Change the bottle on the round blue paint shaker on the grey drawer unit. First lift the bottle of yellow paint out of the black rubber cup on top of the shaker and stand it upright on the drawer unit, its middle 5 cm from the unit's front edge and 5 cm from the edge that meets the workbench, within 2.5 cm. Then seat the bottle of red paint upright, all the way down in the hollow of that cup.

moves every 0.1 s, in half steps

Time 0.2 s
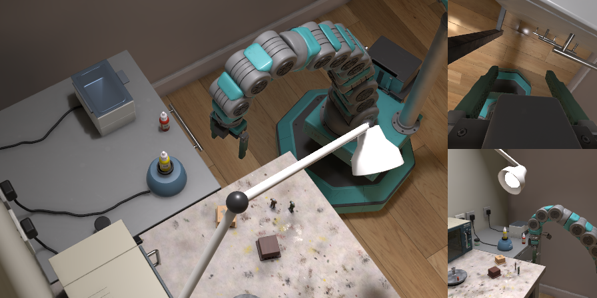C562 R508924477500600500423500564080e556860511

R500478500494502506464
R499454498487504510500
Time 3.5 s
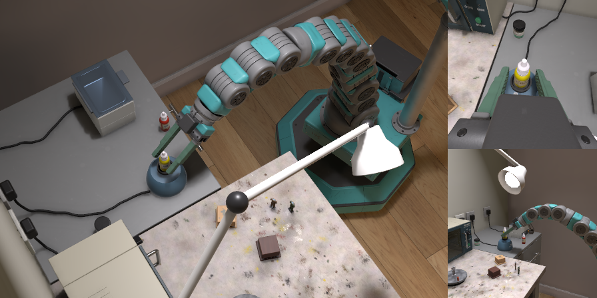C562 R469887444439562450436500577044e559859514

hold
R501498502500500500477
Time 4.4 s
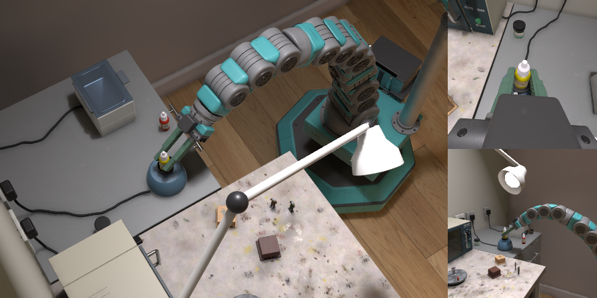C562 R469887444439562450436500577023e559859514

R499486503500502500500
R502474503500506500500
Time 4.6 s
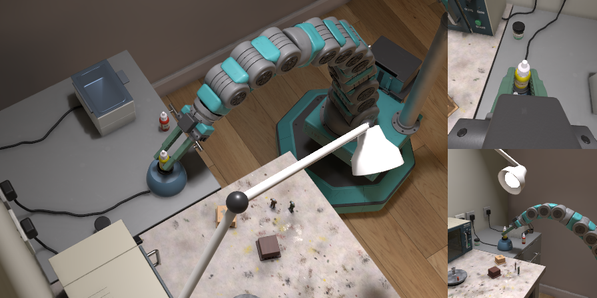C562 R469885444439562451437500578023e559859513

R511466503500508500500
R522466501498510501500
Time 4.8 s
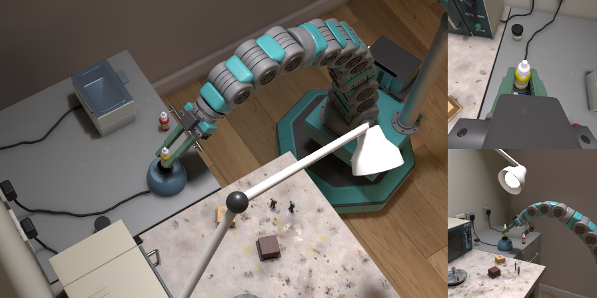C562 R470882444437562453440500580023e560858512

R545478501498514501500
R564500501500516500500
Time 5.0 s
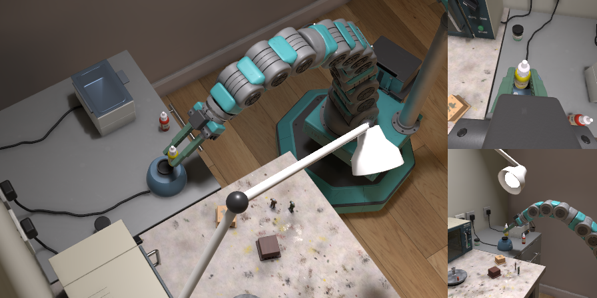C562 R476881444434562456445500583023e565857511

R564526501500518500500
R553552503500518500500
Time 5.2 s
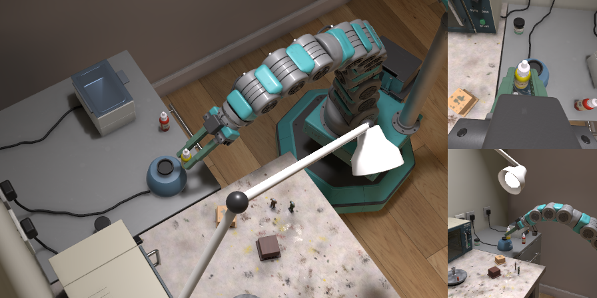C562 R483884444431561461450500587023e574857509

R535572504500518500500
R522574505500518500500
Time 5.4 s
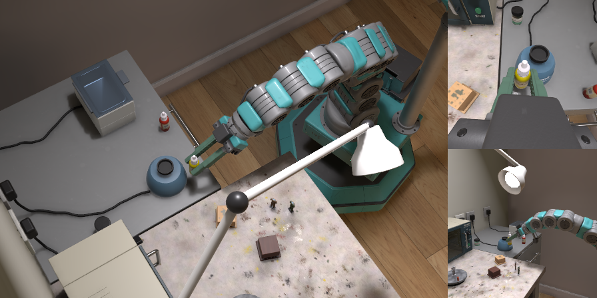C562 R486893444428561466457500590023e582859506

R510562505501514497500
R505534504501508497500
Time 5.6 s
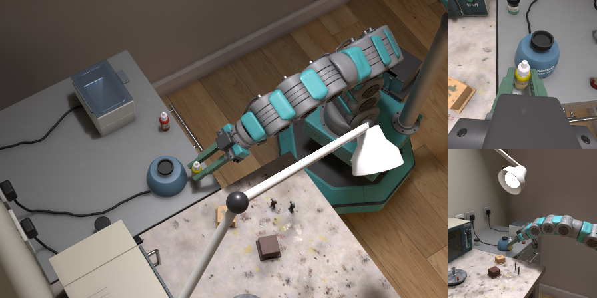C562 R487899444427561469461500592023e586862503

R502514503
R501502502500502500500
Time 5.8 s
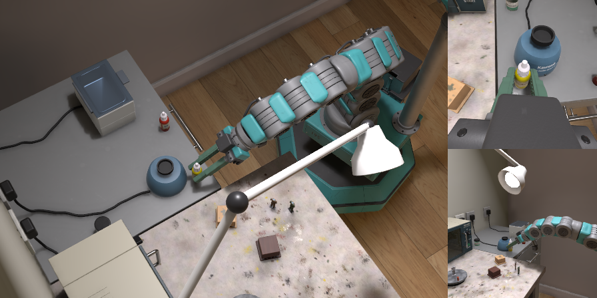C562 R487900444427562470462500592023e586863502

hold
hold
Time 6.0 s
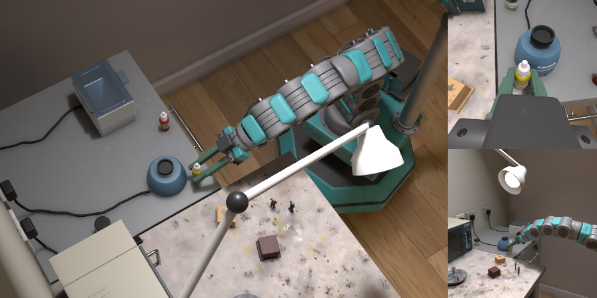C562 R487900444427562470462500593023e587863502

hold
hold
R499506503
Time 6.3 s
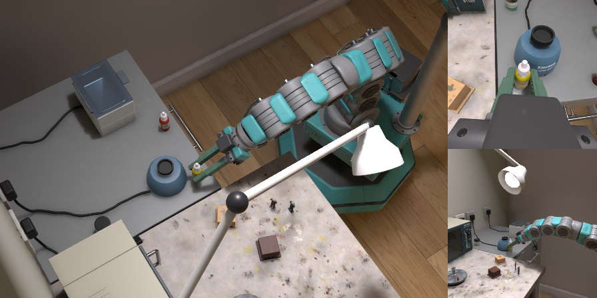C562 R487900444427562470462500592023e587863502

R499514503
R501518502
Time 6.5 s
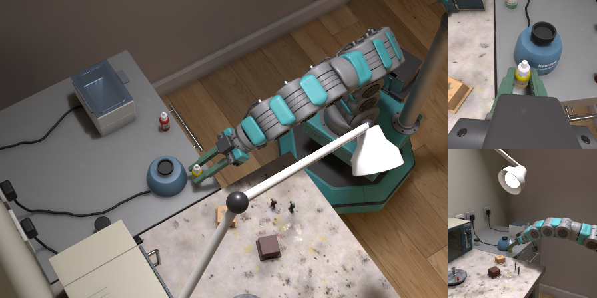C562 R487903444427562470462500592023e587863502

R501514502500500500521
R499508503
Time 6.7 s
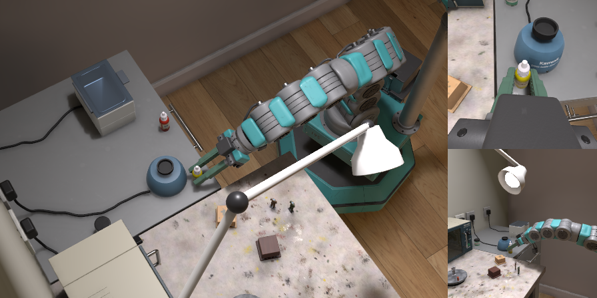C562 R487904444427562470462500592023e587864502

R499502503
hold
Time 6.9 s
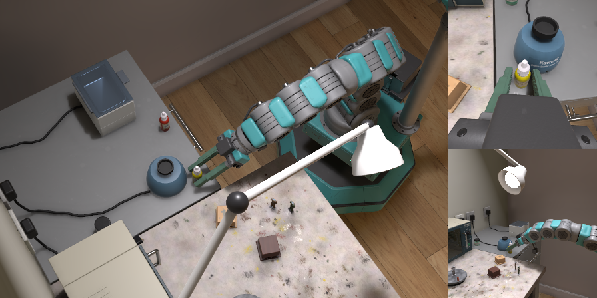C562 R487904444427562470462500592037e587864502

hold
hold
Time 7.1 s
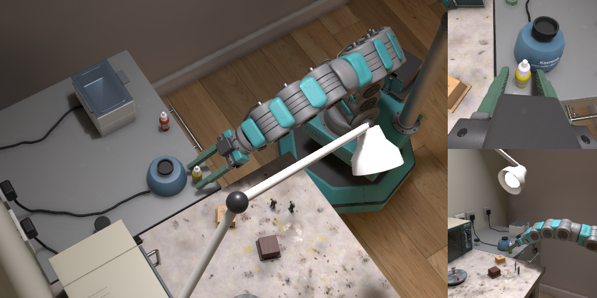C562 R487904444427562470462500592044e587864502

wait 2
R509496506
R522496513500498500500
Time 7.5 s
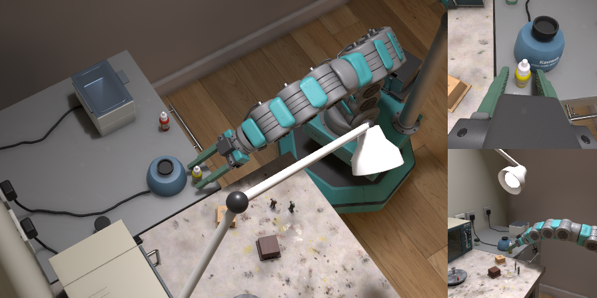C562 R488904444427562470462500592044e588864502

R532494525
R532492537500498500500
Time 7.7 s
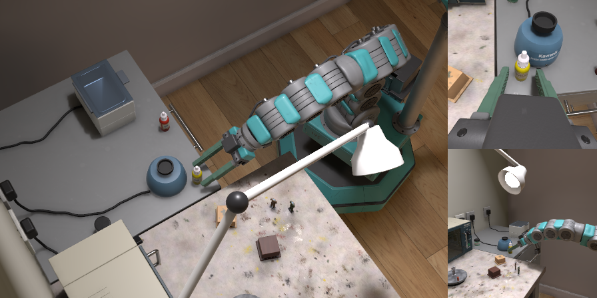C562 R491904447427561470461500592044e592863504

R514492550500498500500
R490494565499498498500
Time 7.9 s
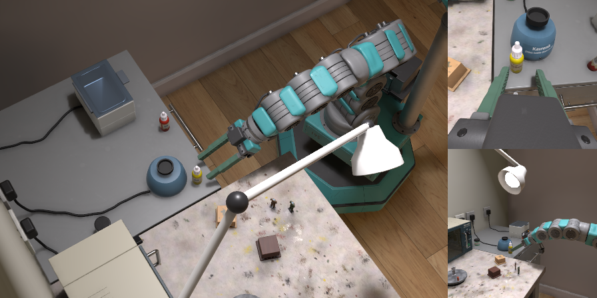C562 R494903450427561469460500592044e594861509

R469498580499496498500
R458496586500496500500
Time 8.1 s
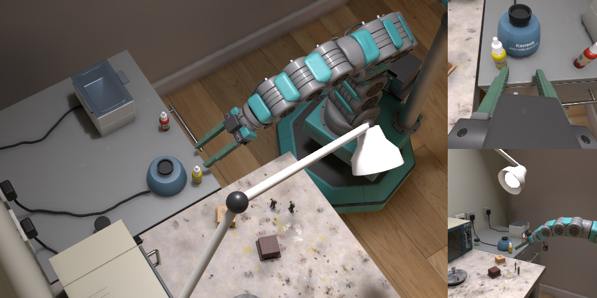C562 R490903460428561467459501591044e592859516

R454498591502496499500e470486563
R454498591e468490564
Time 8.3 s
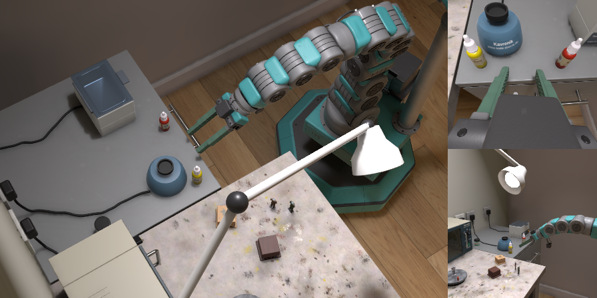C562 R485903470429562466457500590044e588858524

R459496583500498500500e468492564
R467496569501498502500e473494556
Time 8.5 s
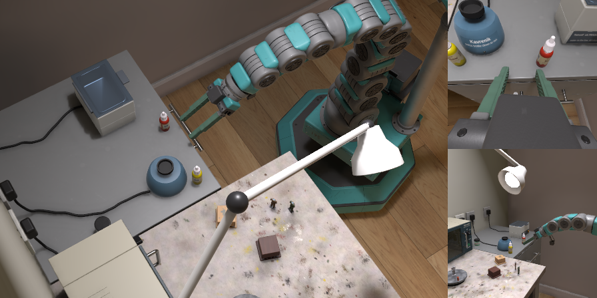C562 R481902479430562465456501590044e584857531

R476496549501498502500e482496539
R485498530
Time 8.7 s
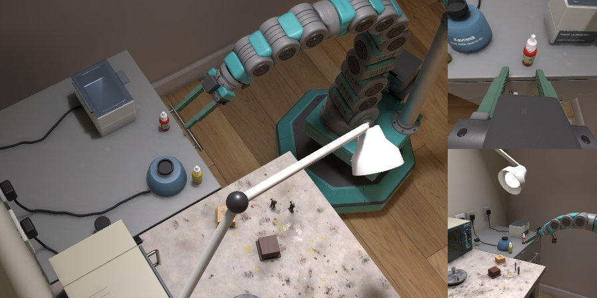C562 R479902484430562465455500589044e582856536

R492498514
R498498504
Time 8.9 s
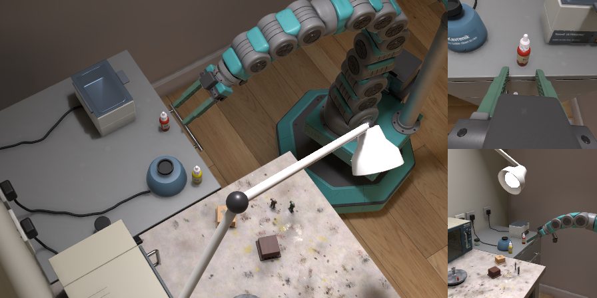C562 R477902487430562464455500589044e582856537

hold
hold
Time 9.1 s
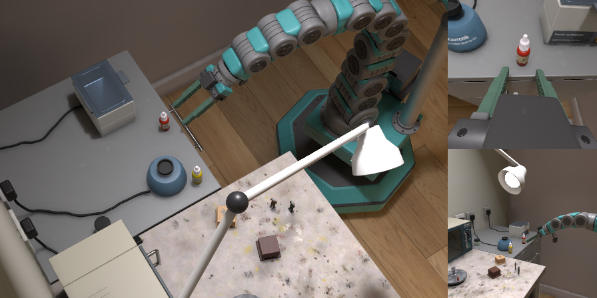C562 R477902487430562465455500589044e582856537

R490502495
R476506487
